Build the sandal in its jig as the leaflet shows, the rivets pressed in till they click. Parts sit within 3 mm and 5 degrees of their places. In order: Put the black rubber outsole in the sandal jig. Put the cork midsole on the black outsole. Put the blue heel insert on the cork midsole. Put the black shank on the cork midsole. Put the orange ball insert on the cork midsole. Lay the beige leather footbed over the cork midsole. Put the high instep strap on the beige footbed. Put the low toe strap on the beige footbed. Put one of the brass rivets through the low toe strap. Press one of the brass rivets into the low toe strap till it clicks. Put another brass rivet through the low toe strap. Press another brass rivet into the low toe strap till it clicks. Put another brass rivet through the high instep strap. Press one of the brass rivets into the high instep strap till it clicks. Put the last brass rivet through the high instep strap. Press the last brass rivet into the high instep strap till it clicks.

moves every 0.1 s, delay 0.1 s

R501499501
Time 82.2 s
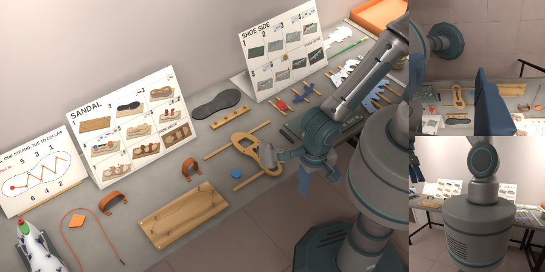C548 R566762433500600500405499469090e629638473

R500494503501500501500
R499486506502499502483
R496489515505497505500
R491501526510495508500
R488510533512493509500
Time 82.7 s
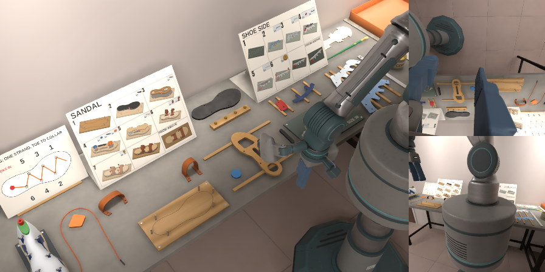C548 R564759438494600505406496466073e632637475

R486513535512492510500
R486514538511491510500
R486514540510490510500
R485516542509488508500
R484517544508486507500
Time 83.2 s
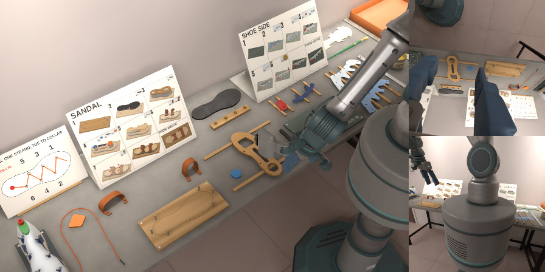C548 R556766458475594522414489450073e630637476

R483518545505484505500
R484518545503483503500
R485518545501483501500
R485519544499483499500
R485519544498484499500
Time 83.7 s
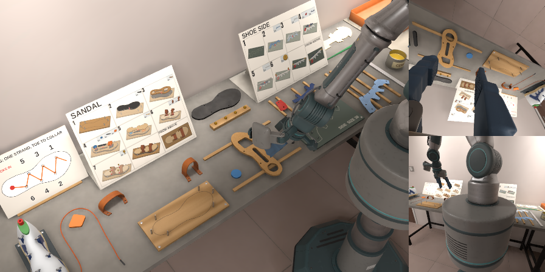C548 R547777482464591518434488426073e623639483

R485519544497485499500
R485518544497486500500
R484518544497487501500
R487515538498488502500
R489510530499491503500
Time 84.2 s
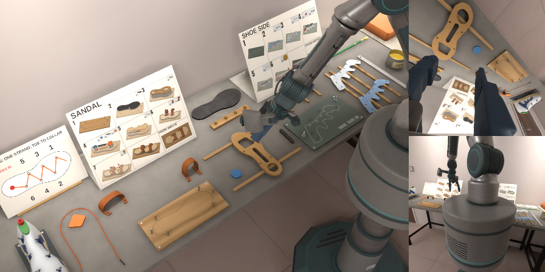C548 R538788506461592503457484411073e611645499

R491508524500493504500
R491508523500493505500
R489511528500491506500
R486513535500488507500
R486513536500486508500
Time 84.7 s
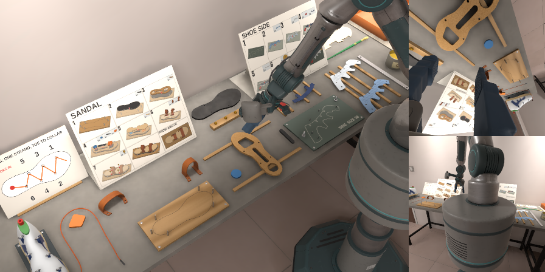C548 R532794521454589494474481405073e604651512

R488512533500486509500
R488512531499486509500
R487512532499486508500
R487513534499486508500
R487514535499486507500
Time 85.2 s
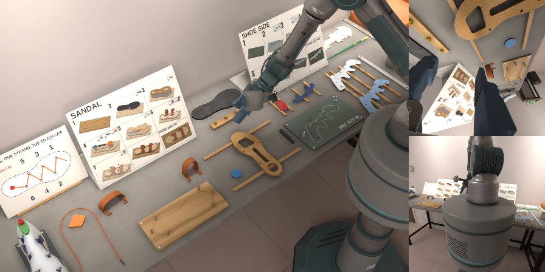C548 R525802540445581479504478403073e598663531

R487515537499486506500
R486516539500485505500
R487516540502484503500
R487517540503483501500
R488517540505483499500
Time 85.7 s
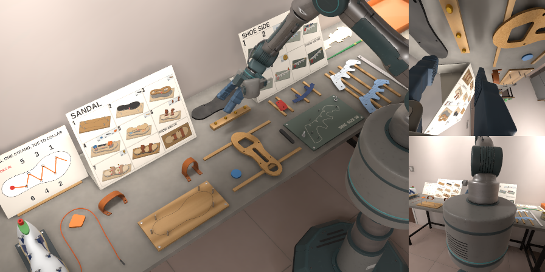C548 R517811561447576463535479408073e594681550

R489517539508484497500
R490515536510486495500
R491513532510489494500
R493510524508492495500
R496506516506495497500
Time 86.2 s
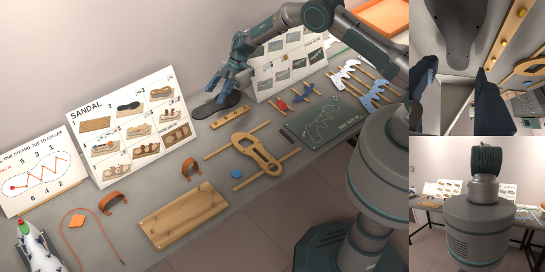C548 R511821581465585462557487419073e590701559

R498502508504497499500
hold
R501498499501500500500
hold
hold
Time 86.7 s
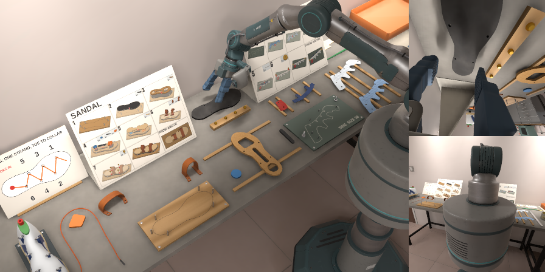C548 R510822584468588464560489420073e589706559

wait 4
R502497499
R502497498
hold
R502498499
hold
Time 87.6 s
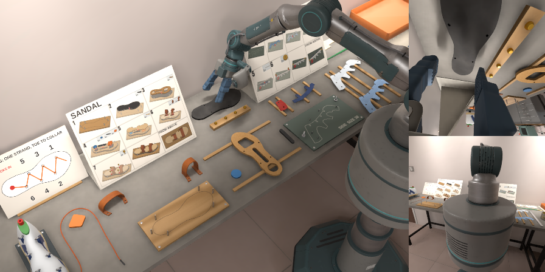C548 R510822584468588464560489420073e589705559

hold
R500503498
R498511497
R496519495501500501500
R495523495
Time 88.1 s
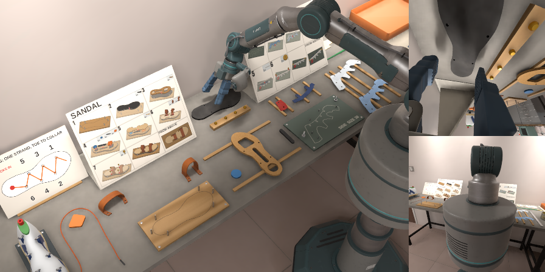C548 R510825583468588464560489420073e589707559

R497521496
R499516498
R500508499
R500502500
R500499501
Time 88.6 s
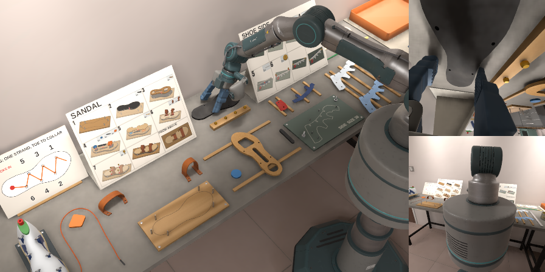C548 R508834582467588465560490420073e586716559

hold
hold
R501499500501500500460
R501499500501500500460
R501498499500500500460
R501498499500500500460
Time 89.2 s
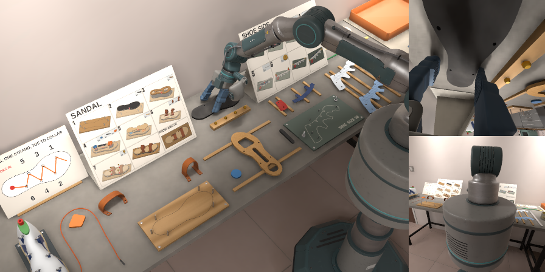C548 R508834582467588465560491420061e586716559

R502499499500500500460
R502499499500500500490
R502498499500500500490
R502498499500500500490
hold
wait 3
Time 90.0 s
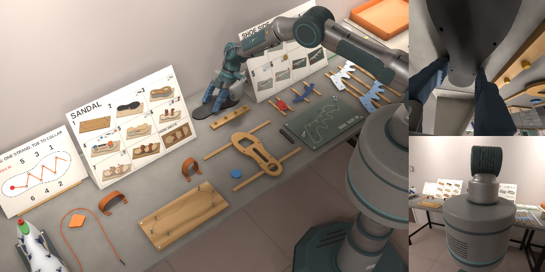C548 R508834582468588465560490420055e586716559

R501488498
R503476496
R511467487
R520465476
R524465468500500500500
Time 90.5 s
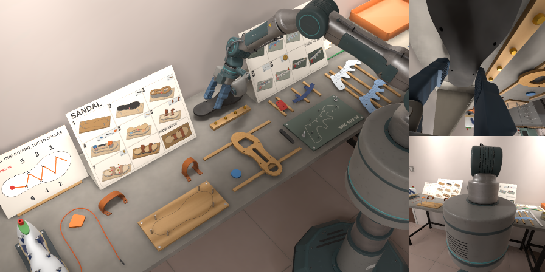C548 R510825579467588466559491420055e588707558

R526468466
R527470465
R526470466
R525472467
R523475471
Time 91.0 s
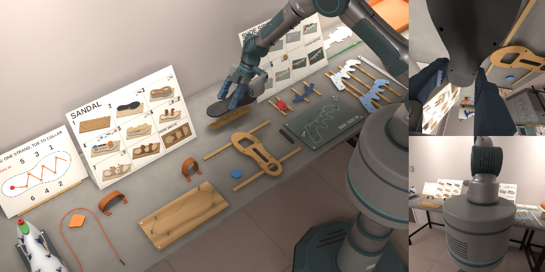C548 R524809561467588466559491420055e594680548

R517480478
R512486485
R506493492
hold
hold
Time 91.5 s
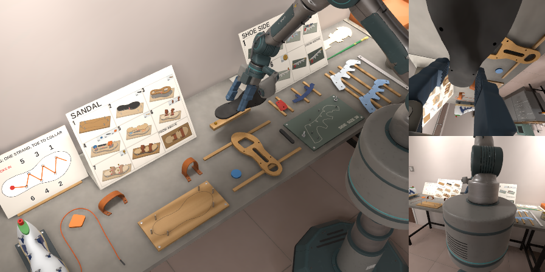C548 R530802552467588465559491420055e599669542

hold
hold
B497503500
B493509500
R501498498 B488516500
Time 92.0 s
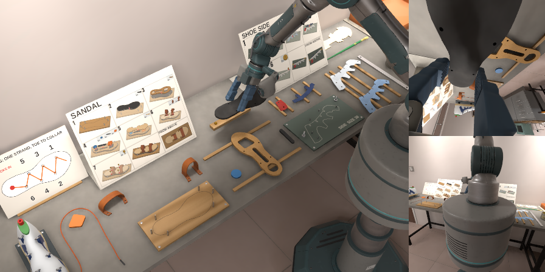C548 R530802551467588465559490420055e598669542

R500498498501500500500 B482523500
B477529500
B473535500
B469540500
B465544499
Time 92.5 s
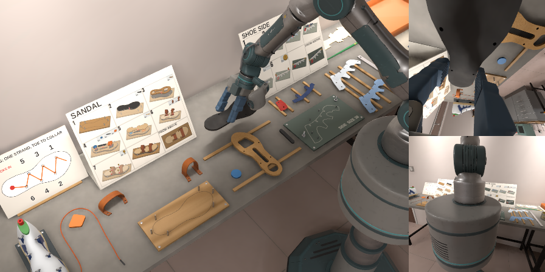C548 R519802535467588466559491420055e589669527

B462548499
B460551500
B458554500
B457556500
B456556500
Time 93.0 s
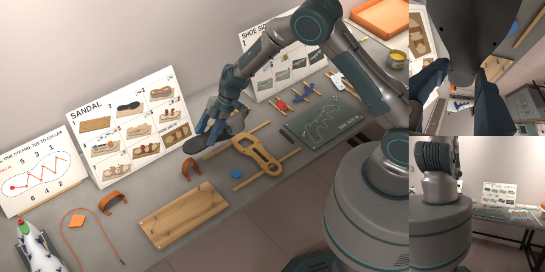C548 R499802507467588466559491420055e570669500

B457556500
B457555500
B458553499
B460550499
B463547500
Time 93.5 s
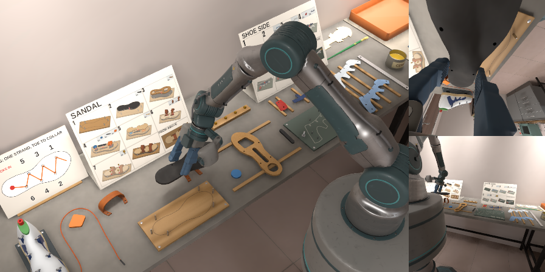C548 R478802476467588466559491420055e549669469

B467543500
B470539500
B474533500
B479527500
B484521500
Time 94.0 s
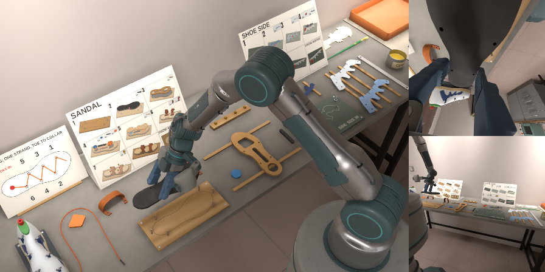C548 R463802454467588466559491420055e533669446

B489515500
B494508500
hold
hold
hold
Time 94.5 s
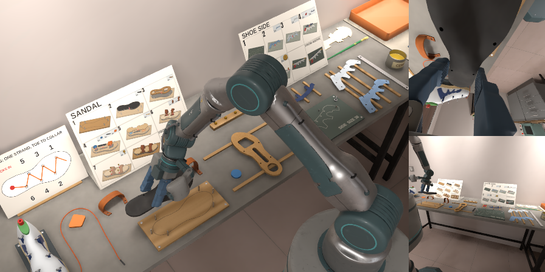C548 R459802449467588466559491420055e528669439

hold
hold
hold
hold
R509506500
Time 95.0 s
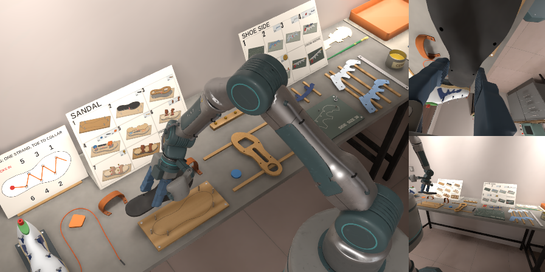C548 R459802449467588466559491420055e528669438

R517515500
R526524501
R531530503
R532532502
R528530501
